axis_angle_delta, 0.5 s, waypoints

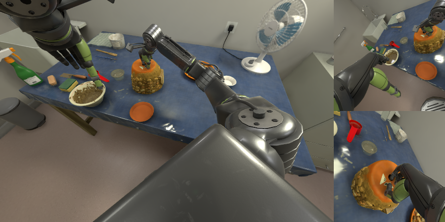R 627 -308 942, -3 0 -100, 99 -10 -2, 2, tips 18 37 104, 18 64 106, 6 43 68, -10 40 60, -21 40 54. L 424 -42 1148, 0 0 -100, -100 0 0, 96, tips 15 12 123, 21 -106 124, 4 -106 125, -13 -107 122, -28 -104 102. Camera 81 -45 1354, 45 -34 -82, -60 -80 0

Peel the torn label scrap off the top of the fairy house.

right position: -0.1 -0.1 0.5; rotation: 0.04 -0.12 0.99 4.8; gripper: 1.8; thumb: -0.1 -1.5 0.4; index: -0.1 0.3 0.1; middle: 0.0 0.0 0.7; ring: 0.0 0.0 0.6; little: 0.0 -0.1 0.5
left position: 0.0 0.0 0.0
